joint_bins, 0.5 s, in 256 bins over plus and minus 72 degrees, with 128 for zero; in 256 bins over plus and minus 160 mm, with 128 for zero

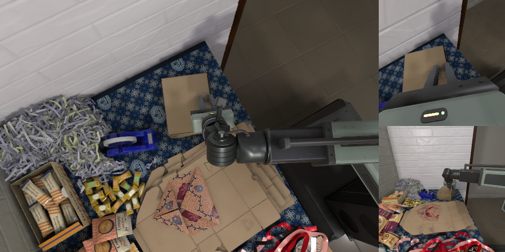R joints -63 104 -41 -86 86, 494 490 99, 61 -25 -75, -37 -93 0, 21. Torso joints 511. Camera 316 651 988, 15 -9 -99, -50 -87 0

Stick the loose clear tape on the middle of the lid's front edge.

127 128 126 127 129 0 130
